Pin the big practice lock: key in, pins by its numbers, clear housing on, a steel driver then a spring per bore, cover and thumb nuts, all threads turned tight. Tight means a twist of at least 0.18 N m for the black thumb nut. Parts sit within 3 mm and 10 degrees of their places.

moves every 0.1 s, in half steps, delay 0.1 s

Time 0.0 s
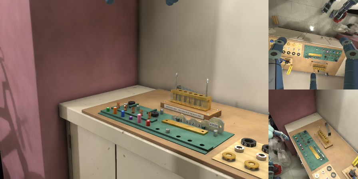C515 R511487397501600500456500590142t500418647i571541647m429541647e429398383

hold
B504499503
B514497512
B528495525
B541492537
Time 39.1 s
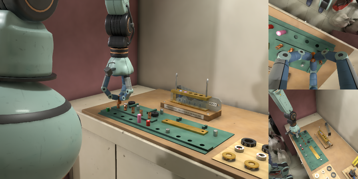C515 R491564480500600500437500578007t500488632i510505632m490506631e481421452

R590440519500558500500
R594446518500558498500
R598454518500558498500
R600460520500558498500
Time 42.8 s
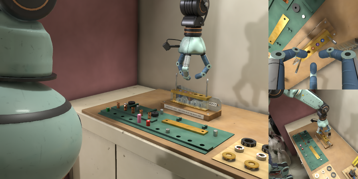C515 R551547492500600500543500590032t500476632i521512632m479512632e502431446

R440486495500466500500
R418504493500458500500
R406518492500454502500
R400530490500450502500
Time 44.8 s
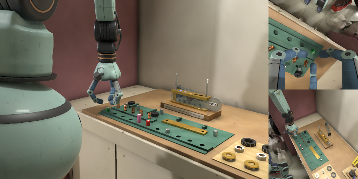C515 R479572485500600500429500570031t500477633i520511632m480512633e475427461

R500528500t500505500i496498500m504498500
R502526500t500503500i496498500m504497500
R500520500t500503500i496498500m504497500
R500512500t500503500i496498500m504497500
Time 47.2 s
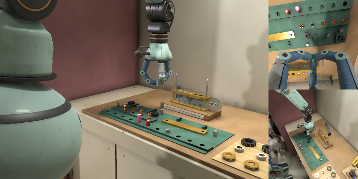C515 R528555487499600500492500600007t500488632i510506632m490505632e494425446

R610500504500544498500
R606508504500540500500
R598516504500536498500
R572520501500522498500
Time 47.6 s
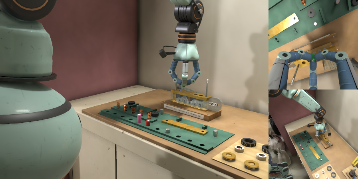C515 R551556488499600500522500597007t500488632i510506632m490505632e505435446

R544522501500508498500
R520514500
R506506500
hold
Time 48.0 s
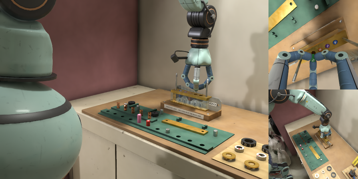C515 R557559488500600500526500597007t500488632i510506632m490505632e508439446

hold
R498504502
R498510502
R500512500
R500512500
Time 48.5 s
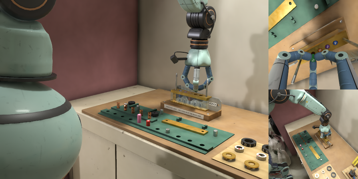C515 R557561489500600500526500597007t500488632i510506632m490505632e509440447

R500512500
R500512500
hold
R500502500
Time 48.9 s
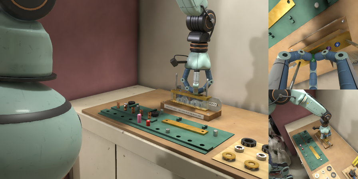C515 R557563489500600500526500597007t500488632i510506632m490505632e509442447

hold
hold
R500500500500494500500t500502499i497497498m503498498
R500500500500490500500t500501500i499500500m501500500
R500500500500490500500t500498500i502501500m498501500
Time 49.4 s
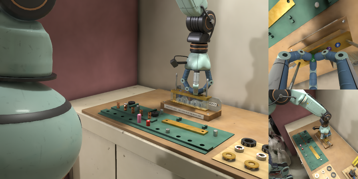C515 R557563489500600500523500597008t500487632i510506632m490505632e509442447

R500498500500490500500t500496500i503502500m496502500
R498486500t500489500i510505499m490506499
R494474496500496500500t500489500i510506500m490506500
R480476484500494500500t500493500
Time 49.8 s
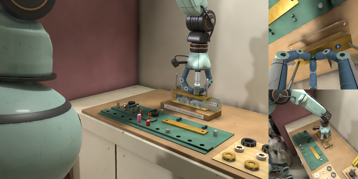C515 R557561489500600500518500598022t500480632i516509632m484509632e508439446

R463488469500490500500i503502501m497502501
R443498453500480500500
R427508441500470502500
R419518437500464502500
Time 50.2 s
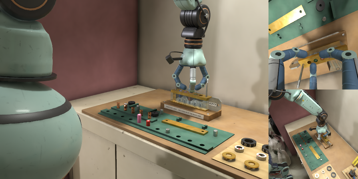C515 R549559482500600500509500600033t500475632i521512632m479512632e505433444

R419524435500462500500
R419526435500464500500
R419526435498464502500
R421528437498464502500
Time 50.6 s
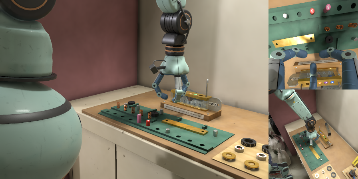C515 R530565466501600501478499598033t500475632i521512633m479512632e500424440

R423528439500466502500
R437524449500476502500
R455518463500486500500
R476510482
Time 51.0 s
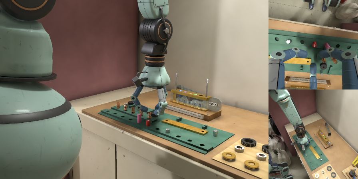C515 R515570454500600500458500591033t500475632i521512633m479512632e499424440

hold
hold
R500500500
R500502500t500505500i496497500m504498500
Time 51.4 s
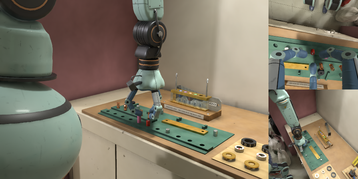C515 R513571452500600500457500590033t500475632i521512633m479512632e499424440

R502512500
R504522500t500505500i496497500m504498500
R502526500498502502500t500503500i496498500m504497500
R500526500t500503500i496498500m504497500
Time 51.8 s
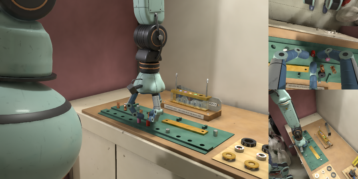C515 R514575452500600500458500591022t500481632i516509633m483510633e502427442

R500520500t500503500i495498500m504497500
R500514500t500503500i496498500m505498500
Rt500504500i496497500m505498500
Rt500504500i496497500m505498500
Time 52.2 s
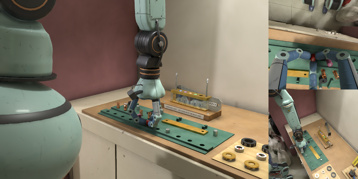C515 R514578452499600499458500591012t500485632i512507633m488507633e503430443

Rt500504500i496497500m504497500
Rt500500499i498499499m501499499
Rt500502498i496498496m504497496
Rt500504496i493496493m507496493
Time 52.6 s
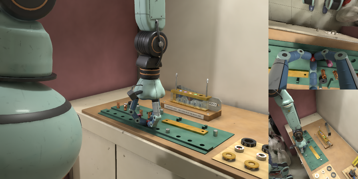C515 R514578452499600499458500591009t500486632i510505633m490506633e503430443

R500498500t500506497i492496494m508496494
R500478500t500505497i493496495
R504454500
R514440508500506500500
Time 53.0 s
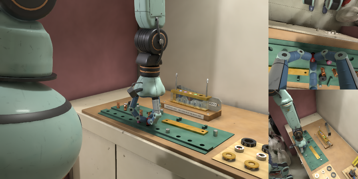C515 R514573452499600500458500591007t500487631i509505632m491506632e501426441

R530436518500514500500
R551436535500522500500
R567436545500528500500
R577442551500530500500
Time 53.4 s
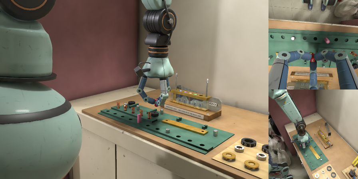C515 R524559459499600500472500596007t500487631i509505632m491506632e496418436

R581446555500532498500
R583450557500532498500
R585454557500530500500
R587462557500530500500
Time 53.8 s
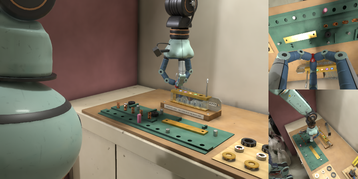C515 R542548471499600500495500600007t500487631i509505632m491506632e498420436

R585470555500530498500
R573486549500526498500
R559504539500520498500
R542530527502518498500
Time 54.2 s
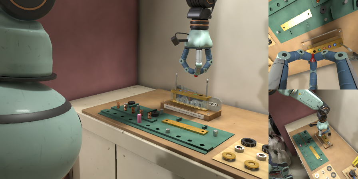C515 R556544481500600500513501599007t500487631i509505632m491506632e503426439

R526550516502518498500
R512564508500514498500
R504564504500508500500
R500540502
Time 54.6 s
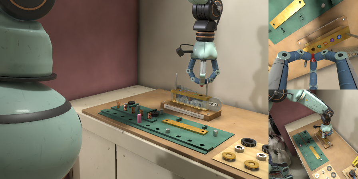C515 R561557485500600500525500597007t500487631i509505632m491506632e509438444

R500514500
hold
hold
R502506500500502498500
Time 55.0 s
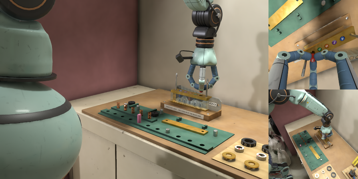C515 R561558485500600500525500597007t500487631i509505632m491506632e510439444

R502512500
R500514500
R500514502
R500514500
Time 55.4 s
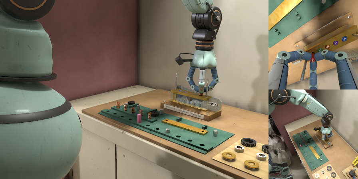C515 R561561485501600500526500597007t500487631i509505632m491506632e510441445

R502514500
R500510500
R500504500
hold
